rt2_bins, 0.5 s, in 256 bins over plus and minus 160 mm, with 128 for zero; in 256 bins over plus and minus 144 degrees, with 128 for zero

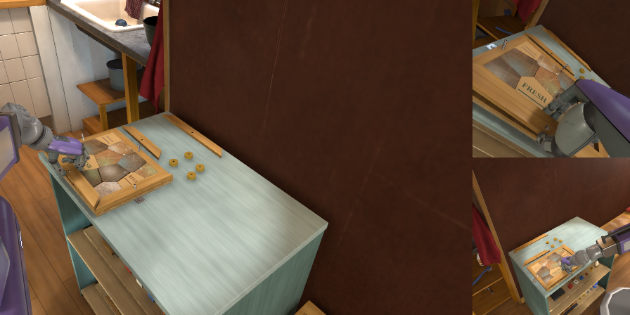R 273 529 47, 0 0 -100, 98 19 0, 27, tips 15 24 122, 24 66 123, 7 67 123, -8 28 64, -17 31 57. Base. Camera 215 -376 719, 46 67 -58, 86 -50 10

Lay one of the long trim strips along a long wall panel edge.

0 128 128 121 128 128 129 221 128 128 128 128 128 128 128 128 128 128 128 128 128 128 128 128 128 128
